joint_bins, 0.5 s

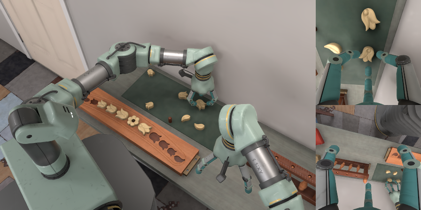R joints 98 42 -75 118 -124 132 120, 414 -183 251, 0 0 -100, 0 100 0, 142, tips 0 -82 147, 71 41 147, -71 41 147. L joints 78 22 -83 66 -135 106 62, 611 161 43, 0 0 -100, 60 80 0, 45, tips 0 31 146, 27 -15 146, -26 -15 146. Torso joints 262. Base. Camera 67 -439 1134, 29 51 -81, 82 -57 -7

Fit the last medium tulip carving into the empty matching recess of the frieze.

128 128 128 128 128 128 128 255 128 128 128 128 128 128 128 128 128 122 127 128 126 127 122 130 81 128 128 128 128 128 128 128 128 128 128 128 128 128
